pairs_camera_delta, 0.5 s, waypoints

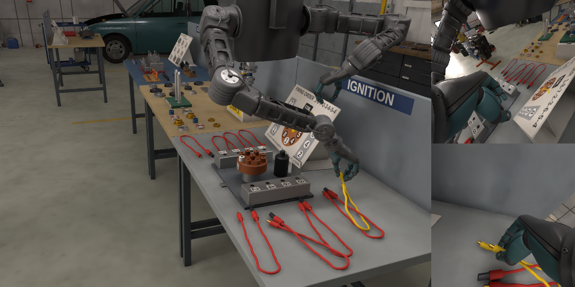R 461 111 1332, -1 85 53, 99 6 -9, 10, tips 15 32 124, 20 56 127, 4 57 125, -13 51 123. L 431 -174 1421, 2 82 57, 99 8 -15, 25, tips 15 -27 124, 21 -67 125, 4 -67 125, -12 -67 122. Base. Camera 1500, 2 -92 -39

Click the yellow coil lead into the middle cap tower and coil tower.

R: position x=-88 y=+1 z=-40 rotation rx=+0.8 ry=-20.7 rz=-9.0 grip=-10 thumb thumb_x=+2 thumb_y=+24 thumb_z=-9 index index_x=-1 index_y=-16 index_z=-6 middle middle_x=+1 middle_y=-8 middle_z=-3 ring ring_x=+1 ring_y=-3 ring_z=-1 | L: position x=+0 y=+0 z=+0 rotation rx=+0.1 ry=+0.0 rz=+0.0 grip=-1 thumb thumb_x=+0 thumb_y=+0 thumb_z=+0 index index_x=+0 index_y=-1 index_z=+0 middle middle_x=+0 middle_y=+1 middle_z=+0 ring ring_x=+0 ring_y=+0 ring_z=+0 | base forward=+0 left=+0 turn_left=+0.0
